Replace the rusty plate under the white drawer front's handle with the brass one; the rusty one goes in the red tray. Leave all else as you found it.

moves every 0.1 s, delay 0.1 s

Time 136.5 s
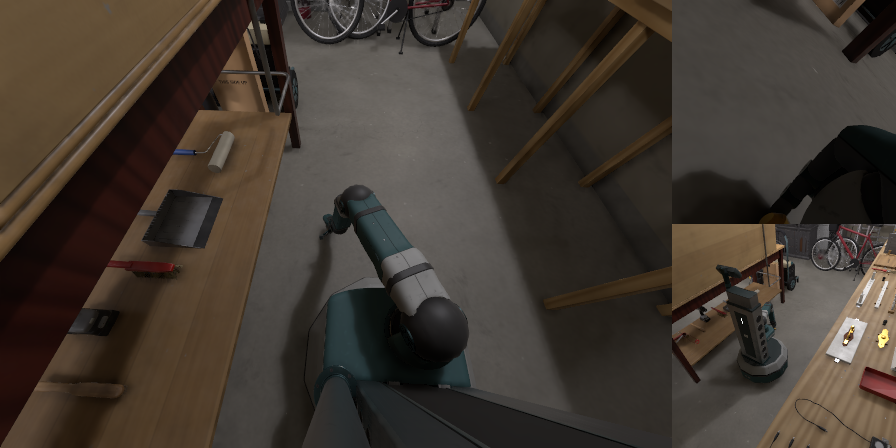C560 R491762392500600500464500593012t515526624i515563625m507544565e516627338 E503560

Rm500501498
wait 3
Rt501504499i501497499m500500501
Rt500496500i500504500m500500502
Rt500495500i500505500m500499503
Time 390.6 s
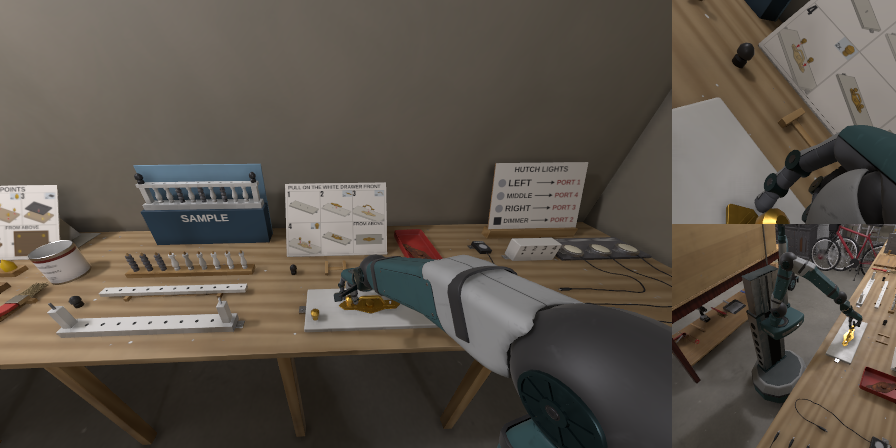C532 R511639366500600500472500596001t501535625i529557624m506544570e544542266 E512531

Rt511508499i494493497
Rt512509498i495492496
Rt513510497i494492496
Rt513511496i494492496
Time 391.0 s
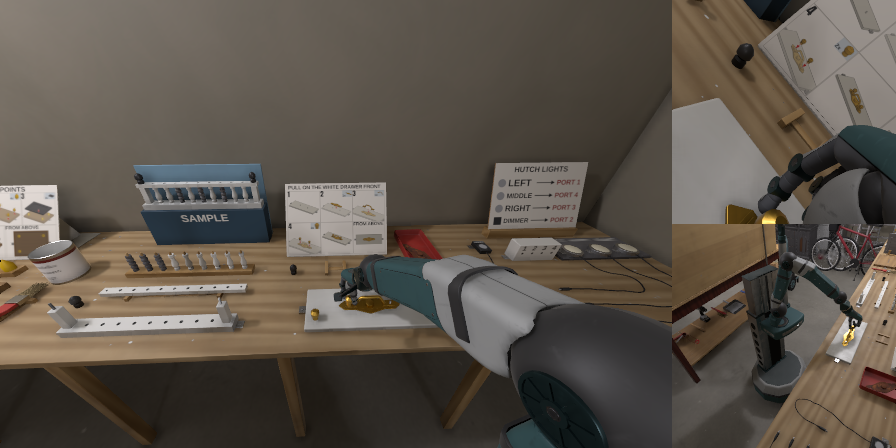C532 R511638366500600500472500596006t505531625i525560625m506544570e544542266 E512531

Rt513512496i493491496
Rt513513496
Ri496489496
Rt506500499i497501500
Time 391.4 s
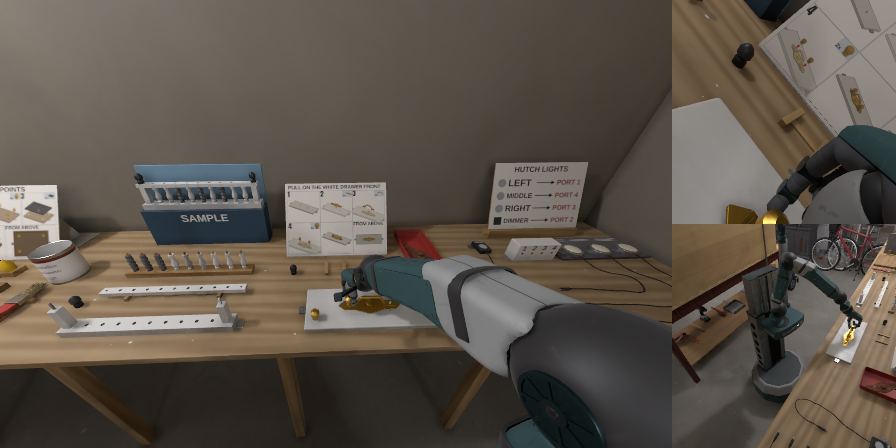C532 R511639366500600500472500596010t512529625i517563625m506544570e544542266 E512531

Rt504498499i498503500
Rt503496499i499505500
Rt500497500i501504500
Rt493499500i507502500
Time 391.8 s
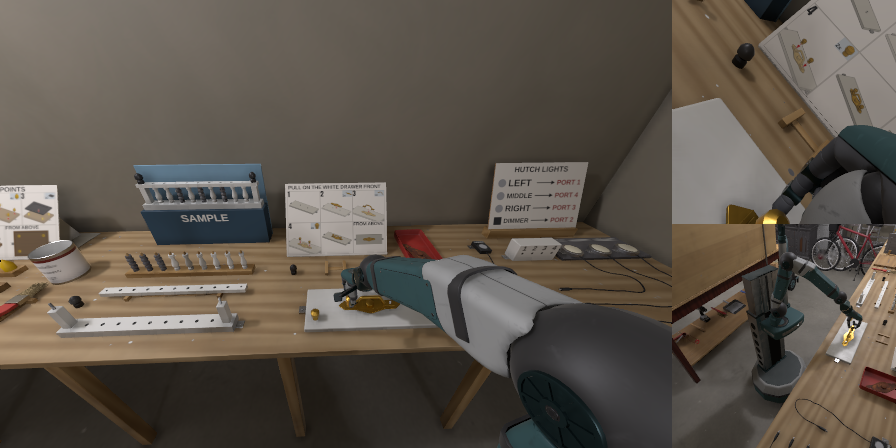C532 R511639366500600500472500596015t516526624i515567625m506544570e544542266 E512531

Rt486503500i513497500
Rt483507500i515493500
Rt489509500i510492500
Rt498511500i502491499
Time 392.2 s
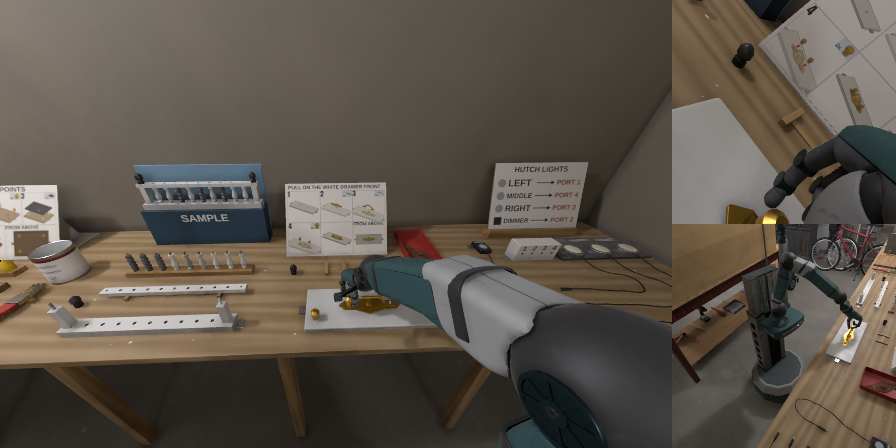C532 R511639366500600500472500596011t501528625i529564625m506544570e544542266 E512531

Rt507513499i495488497
Rt511513498i493487496
Rt512508499i495492497
Ri495492497
